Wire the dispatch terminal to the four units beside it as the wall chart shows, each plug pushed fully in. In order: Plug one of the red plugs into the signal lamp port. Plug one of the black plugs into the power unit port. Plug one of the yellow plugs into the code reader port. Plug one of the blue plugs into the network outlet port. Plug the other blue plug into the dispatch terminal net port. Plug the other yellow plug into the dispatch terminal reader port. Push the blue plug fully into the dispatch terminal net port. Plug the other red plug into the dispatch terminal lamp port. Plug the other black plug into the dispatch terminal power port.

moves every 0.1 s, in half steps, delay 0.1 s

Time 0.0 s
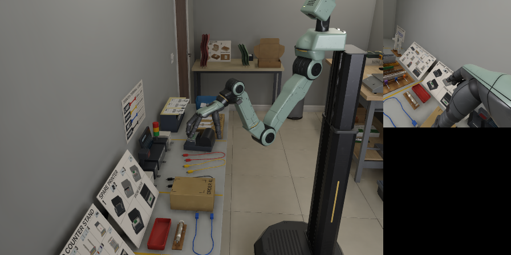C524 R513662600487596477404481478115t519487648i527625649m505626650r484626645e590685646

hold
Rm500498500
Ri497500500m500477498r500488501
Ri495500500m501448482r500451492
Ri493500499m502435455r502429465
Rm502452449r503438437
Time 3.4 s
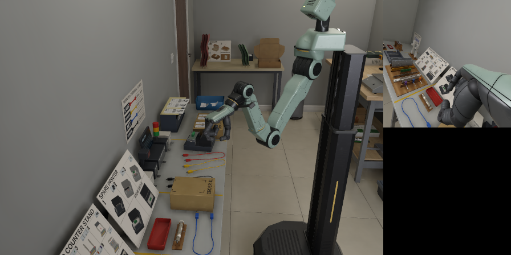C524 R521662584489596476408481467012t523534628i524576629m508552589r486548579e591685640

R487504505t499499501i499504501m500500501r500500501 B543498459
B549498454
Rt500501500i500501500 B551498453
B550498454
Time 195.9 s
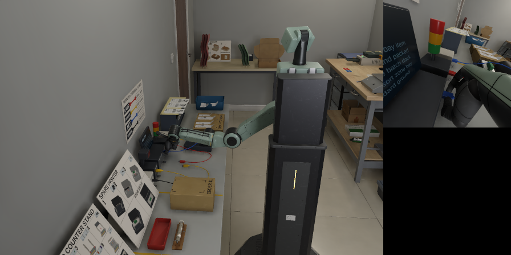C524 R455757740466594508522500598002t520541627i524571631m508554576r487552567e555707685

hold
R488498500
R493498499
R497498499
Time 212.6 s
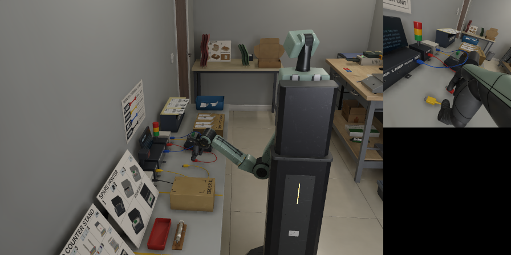C524 R497748704463593503508500600014t523533629i523580630m508552590r487549579e592737650

hold
hold
hold
hold
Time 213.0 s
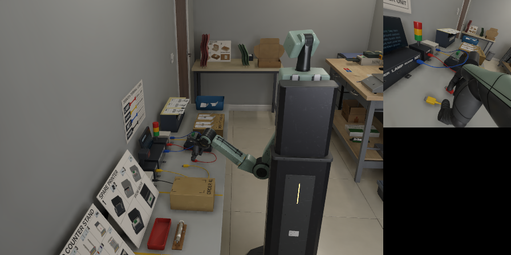C524 R497748704463593503508500600014t523533629i523580630m508552590r487549579e592737650

hold
hold
hold
hold
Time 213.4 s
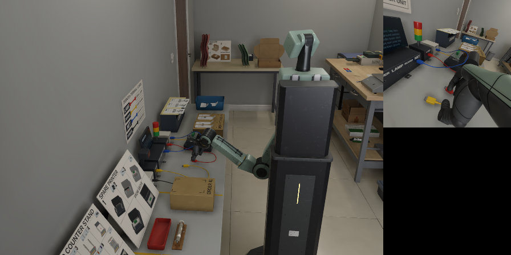C524 R497748704463593503508500600014t523533629i523580630m508552590r487549579e592737650

hold
hold
hold
hold
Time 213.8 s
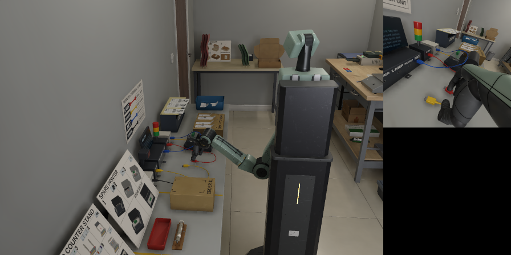C524 R497748704463593503508500600014t523533629i523580630m508552590r487549579e592737650

hold
hold
R487516500
R474536503
R468548504
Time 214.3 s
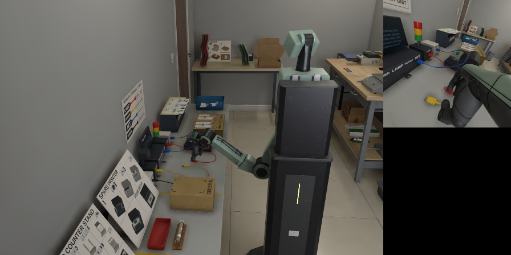C524 R495751704463593503508500600014t523533629i523580630m508552590r487549579e591737650

R465550503
R474542503
R483532502
R489528501
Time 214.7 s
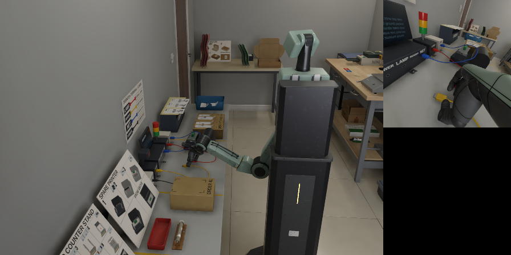C524 R489761705464593503508500600014t523533629i523580630m508552590r487549579e590736650

R491524500
R496516500
hold
hold
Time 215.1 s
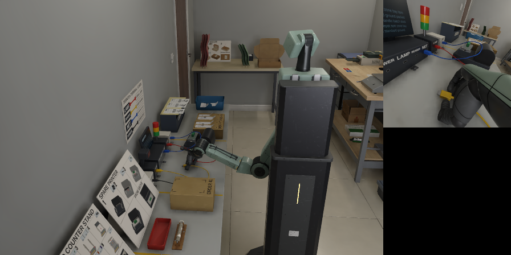C524 R487765705463593503508500600014t523533629i523580630m508552590r487549579e590736650

hold
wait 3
Rt500503500i500497500
Rt499505500i500495500
hold
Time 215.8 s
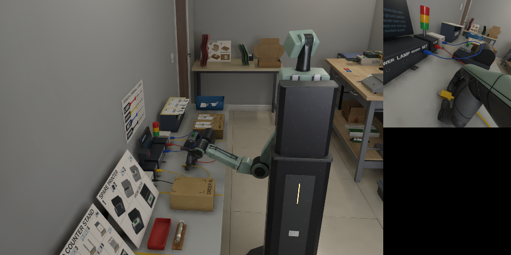C524 R487765705463593503508500600011t522535629i523578631m508552590r487549579e590736650

Rt500503500i501495500
Ri500495500
Rt500501500i500495500
Rt500502500i500495500
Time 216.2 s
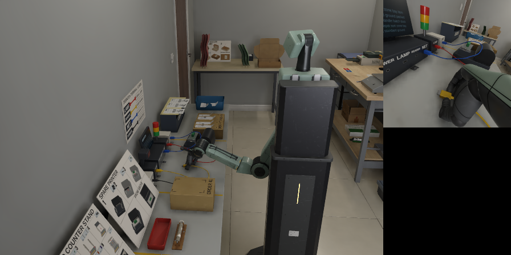C524 R487765705463593503508500600005t522538629i524573631m508552590r487549579e590736650

Rt501502498i501496498m500500499
Rt501510495i502490494m500500497r500500497
Rt502518490i504483489m500500496r500500496
Rt502519490i504482489m500500496
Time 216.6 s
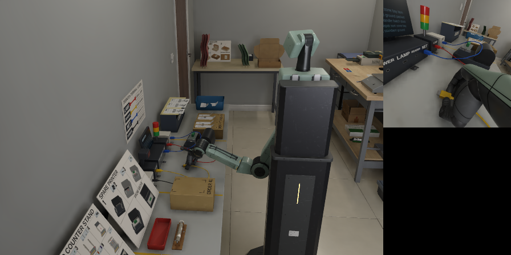C524 R487765705463593503508500600004t523539628i524571630m508552587r487549577e590736650

Rt502521490i504480489m500500496r500500497
Ri504480488m500500496r500500497
Rm500500496r500500497
Rm500500496r500501497
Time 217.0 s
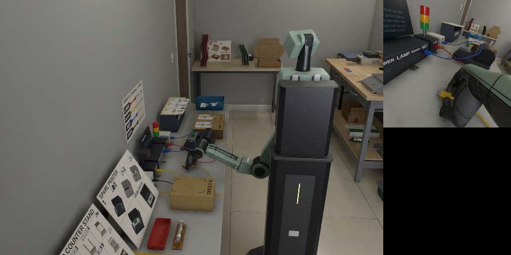C524 R487765705463593503508500600003t522539628i525571631m508552583r487549574e590736650

Rm500500496r500501497
R500490500
R498474501m500501497r500501497
R494458510500502500500
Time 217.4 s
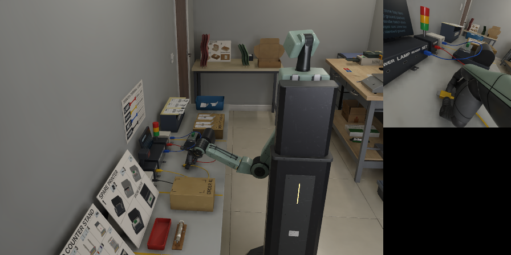C524 R487763705463593503508500600003t522540628i525571631m508553578r487550570e589736650

R487450523502506499500
R477450538502508499500t503520489i503479487m500501499r500501498
R465450553502510499500
R462454560504512500500
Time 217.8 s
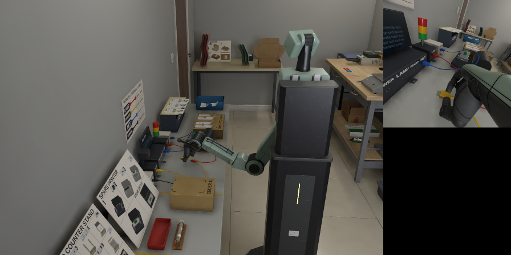C524 R482752713464593506513499599004t523539628i525571631m508554576r487551567e579731654

R464462556504512500500
R472472545503510501500
R480478534503506501500
R488486520
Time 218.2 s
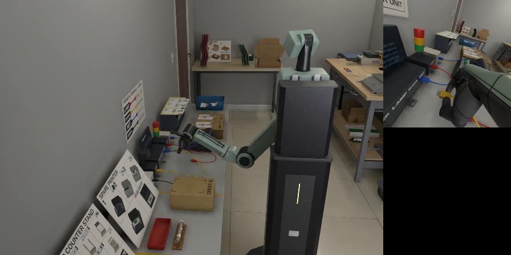C524 R475745724465593510520497598004t523539628i525571631m508554576r487551567e570724660

R495492507502502499500
hold
R502500499
hold
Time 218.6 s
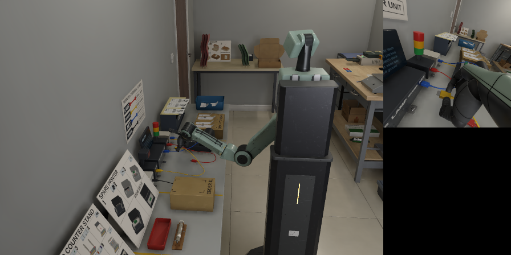C524 R475744725465593511521496598004t523539628i525571631m508554576r487551567e568723660

hold
hold
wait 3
R483514502
R466528505502502499500
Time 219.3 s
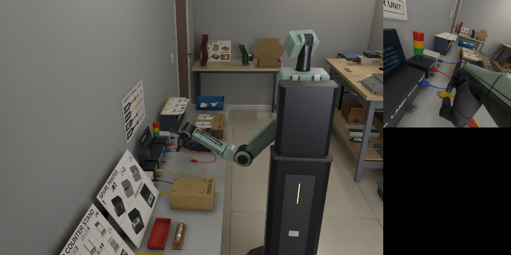C524 R474745725465593511521496598004t523539628i525571631m508554576r487551567e568722660

R453536505504502498500
R448538505506502499500
R453534505504502500500
R459528504502502499500
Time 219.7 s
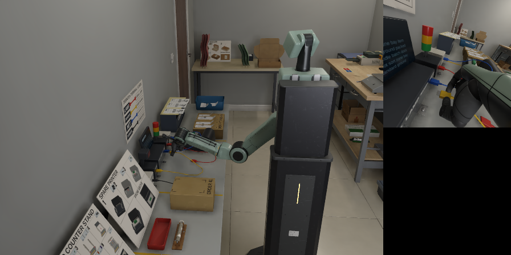C524 R463754727467593515523493597004t523539628i525571631m508554576r487551567e560716661

R466518505502502499500
R475512504
R488504502
R497500499
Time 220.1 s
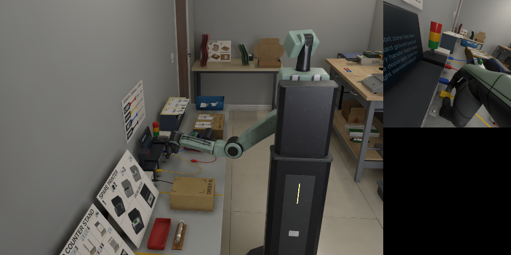C524 R458757728468593516524492597004t523539628i525571631m508554576r487551567e555710662

hold
hold
hold
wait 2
R498498501501500497500
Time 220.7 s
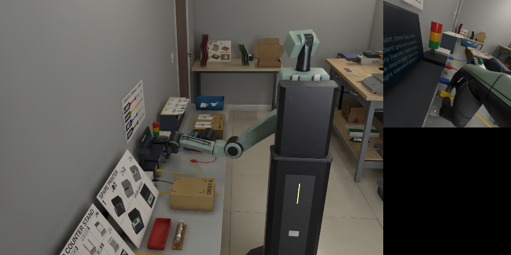C524 R458757727467593516524492597004t523539628i525571631m508554576r487551567e555711662

R496498502500502496500
R494500501
R494502501
R494500501
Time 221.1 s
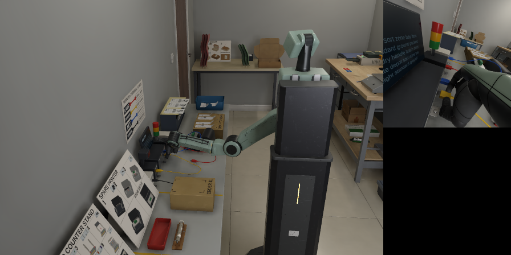C524 R457757728470594516524491597004t523539628i525571631m508554576r487551567e553708662

R491498500
R489498501
R489498501500498500500t504520490i504479486
R489500501
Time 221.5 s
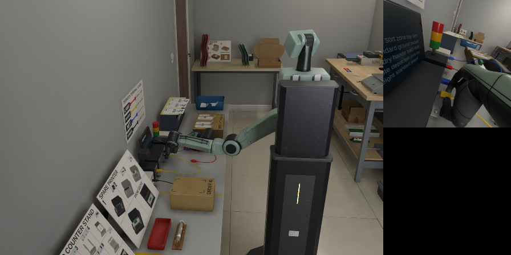C524 R457757728470594516525491597004t521540628i525571631m508554576r487551567e552707662

hold
R491500500
hold
hold
R504500500
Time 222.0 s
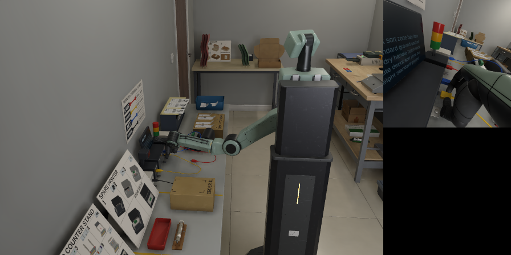C524 R456757728470594516524491597004t521539628i524571631m508554576r487551567e552707662

R515500499
R515502499
hold
hold
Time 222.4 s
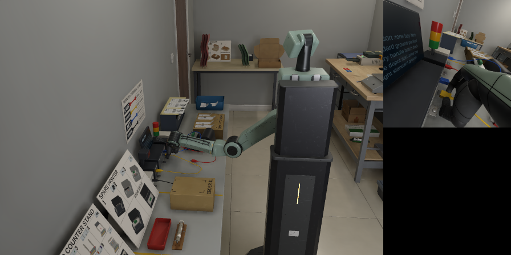C524 R458757727469594516524491597004t523539629i524571631m508554576r487551567e555710662

hold
R496500502
R495500503
hold
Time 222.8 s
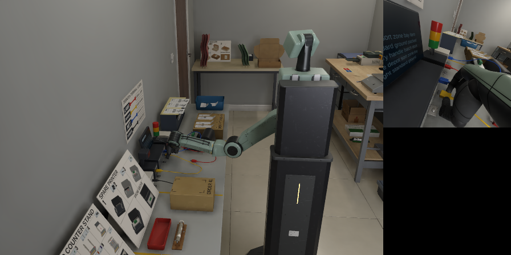C524 R458757728470594516524491597004t523539629i524571631m508554576r487551567e554709662

hold
hold
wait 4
R500500500499490498500
R499500503499482498500
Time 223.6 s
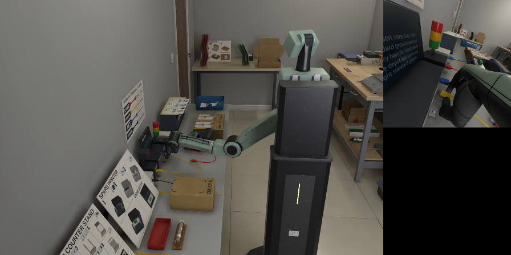C524 R458757728470594515523491597004t523539629i524571631m508554576r487551567e555710662

R499500503499488498500
R496498502498496501500
R494500501
R492500502
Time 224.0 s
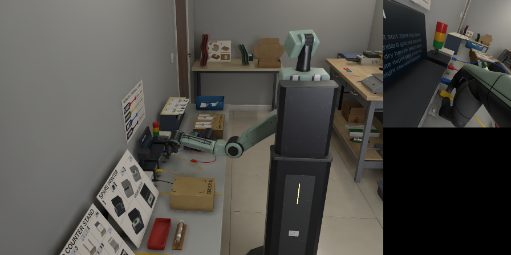C524 R458757728469594512516492598004t523539629i524570631m508554576r487551567e556711663

R490500503
R490500503
R490500503
R488500502
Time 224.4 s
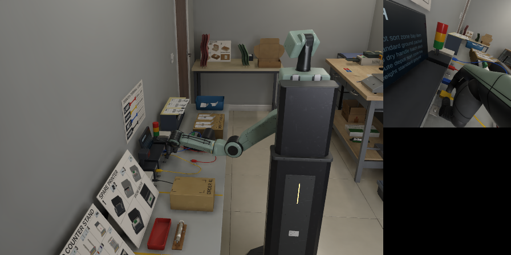C524 R457757728469594513516492598004t523539629i524570631m508554576r487551567e555710663

hold
hold
hold
hold
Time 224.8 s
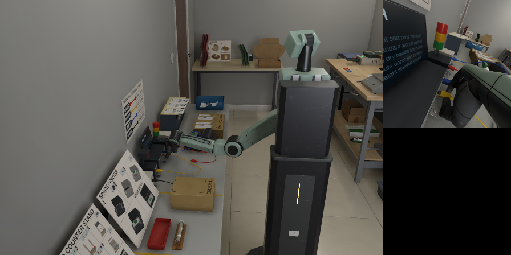C524 R457757728469594513516492598004t522539629i524571631m508554576r487551567e555710663

hold
R503502501
R513502500
R513502500
hold
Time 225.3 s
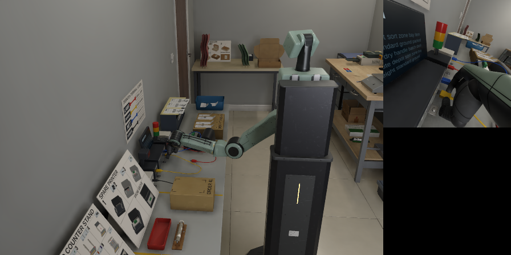C524 R458757728469594512515492599004t523539629i524570631m508554576r487551567e557712663

hold
hold
R496500497
R495498496
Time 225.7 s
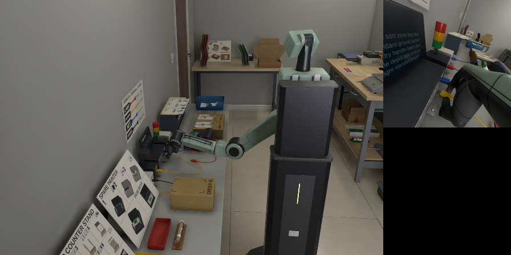C524 R458757728469594512515492599004t523539629i524570631m508554576r487551567e557712663

R497498495
R499498498
hold
hold
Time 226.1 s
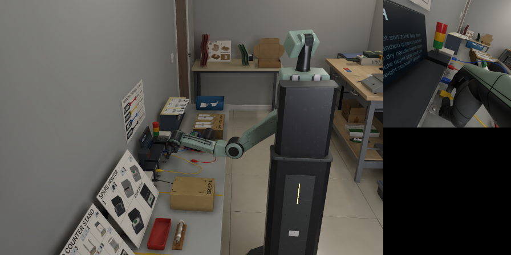C524 R458757727469594512515492599004t523539629i524570631m508554576r487551567e556712662

hold
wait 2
R500500500502496499500
R497500499501494497500
R496500500
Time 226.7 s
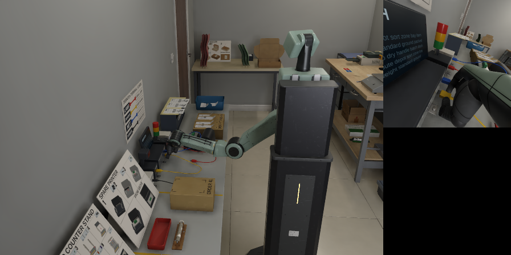C524 R458757727470595512513492599004t523539629i524570631m508554576r487551567e557712662

R494498501
R494500501
R491498500
R491498500
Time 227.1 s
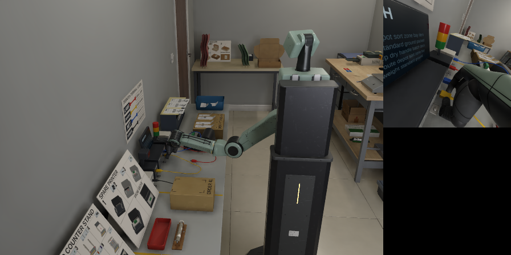C524 R457757728470595512513492599004t523539629i524571631m508554576r487551567e555710663

R490498499
hold
hold
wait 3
R504498498
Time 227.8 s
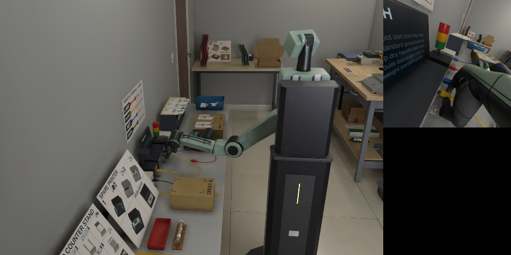C524 R457757728470595512513492599004t523539629i524571631m508554576r487551567e555710663

R514498497
R514500497500500500500
R506500499
hold
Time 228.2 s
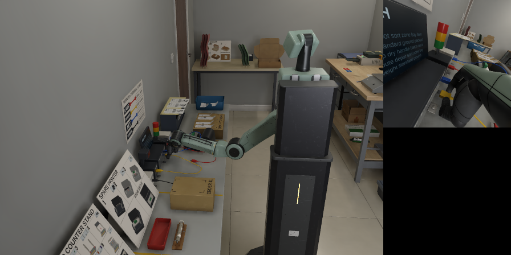C524 R458757727469594512513492599004t523539629i524570631m508554576r487551567e558713662

hold
R498502505
R496504509
hold
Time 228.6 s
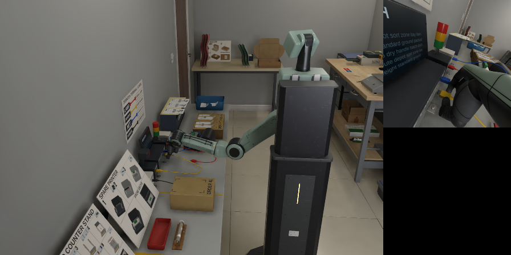C524 R458757728470595512513492599004t523539629i524570631m508554576r487551567e557712663

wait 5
Rt502520490i505479485
hold
hold
R496500502500498500500
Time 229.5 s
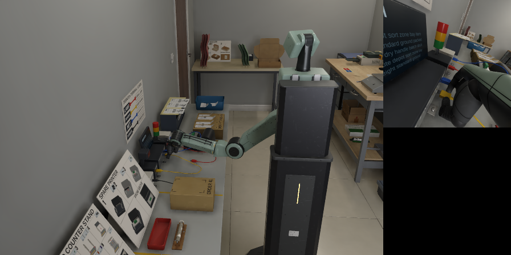C524 R458757728469594512513492599004t524539629i524570631m508554576r487551567e557712663

R495502503498496501500
R493500504
R491502505
R489502504
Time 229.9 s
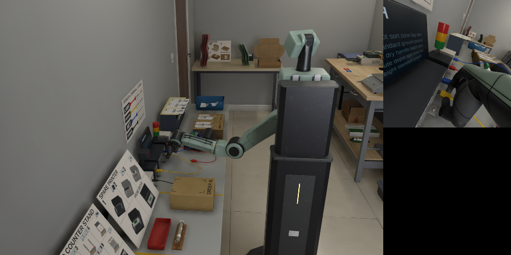C524 R457757728469594511512492599004t524539629i524570631m508554576r487551567e557712663

R491502505
R490502503
R489502504
hold
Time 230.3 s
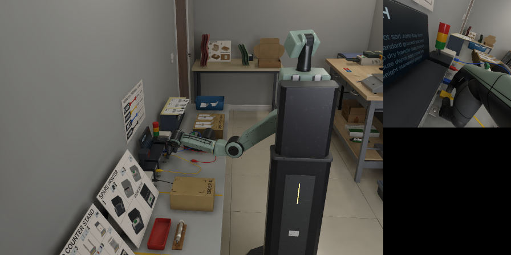C524 R457757728469594511512492599004t523539629i524570631m508554576r487551567e556711663

hold
hold
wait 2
R501502502
R513502500
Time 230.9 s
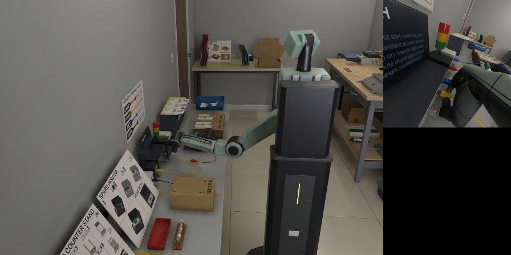C524 R457757728469594511512492599004t523539629i524570631m508554576r487551567e557712663

R514502501
hold
hold
hold
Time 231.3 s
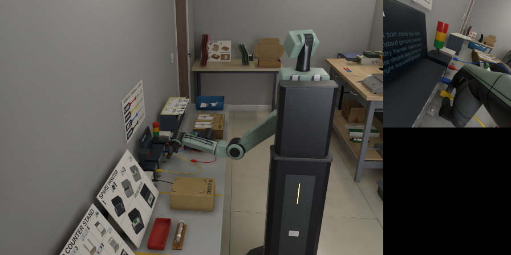C524 R459757728469594511511492599004t523539629i524570631m508554576r487551567e558713663

hold
R500500500500498504500
R499500498500494509500
R497502499500492512500
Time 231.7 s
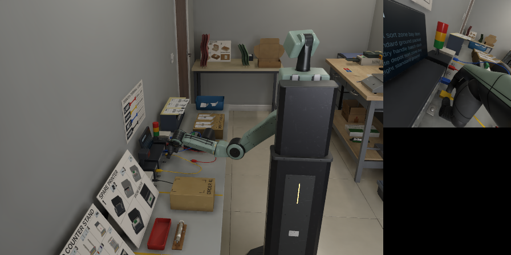C524 R458757728467594510510493599004t523539629i524570631m508554576r487551567e560715663

R498500501500492513500
R498500501500494513500
R500500500500496509500
R498500501500498504500
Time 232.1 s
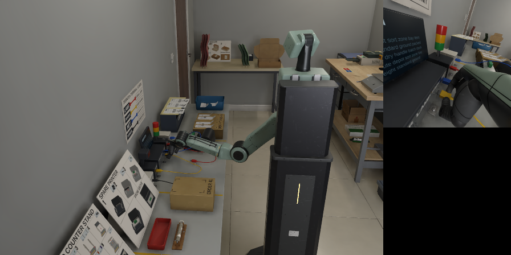C524 R458757728458590509506493600004t523539629i524570631m508554576r487551567e565719662

hold
R496500500
R494500501
R494500501
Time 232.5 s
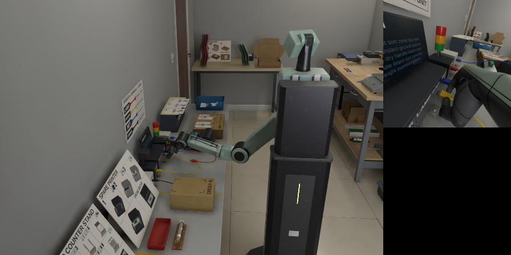C524 R457757728457590509506493600004t523539629i524570631m508554576r487551567e564719662

R496500500
hold
R498500501
R497498499
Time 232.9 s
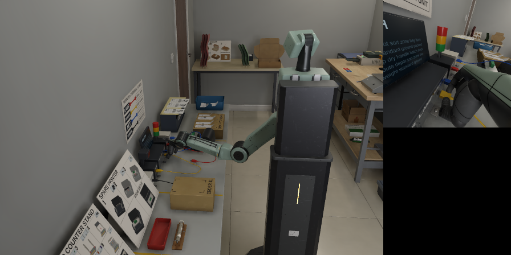C524 R456757728457590509506493600004t523539629i524570631m508554576r487551567e564718663

hold
R497498499t501520490
R496498500
hold
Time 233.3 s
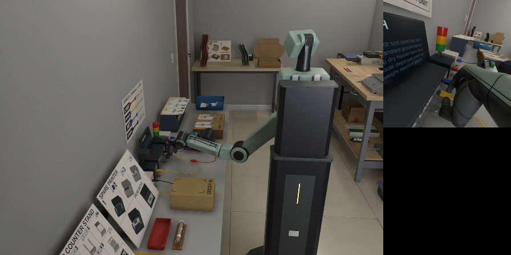C524 R456757728457590509506493600004t523539629i524570631m508554576r487551567e563718663

hold
R496500500
hold
R496500500
